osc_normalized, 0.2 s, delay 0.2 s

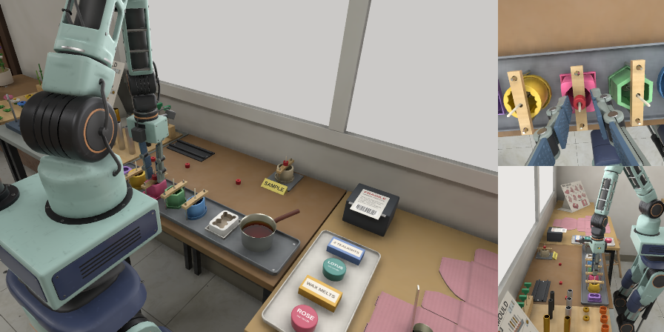R 331 187 81, 0 -1 -100, 18 -98 1, 30. Base. Camera -229 -519 634, 72 47 -52, 56 -83 3

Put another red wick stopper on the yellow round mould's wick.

[-0.005, -0.002, 0.068, 0.000, 0.000, 0.000, 0.56, 0.000, 0.000, 0.000]
